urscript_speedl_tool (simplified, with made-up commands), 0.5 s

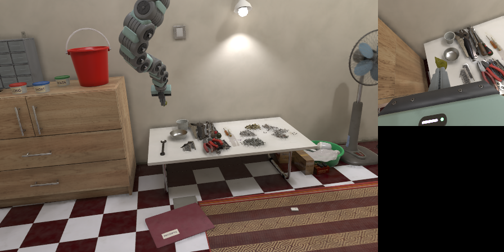R -183 455 1668, -4 79 61, 100 3 2, 2. Base. Camera 1065, -2 34 94, 100 6 0

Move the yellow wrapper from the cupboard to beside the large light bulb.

speedl(in_tool([-0.168, 0.161, 0.066, -0.25, -0.08, 0.31]), a=5)
rq_move(254)
set_base([0.000, 0.000, 0.000])
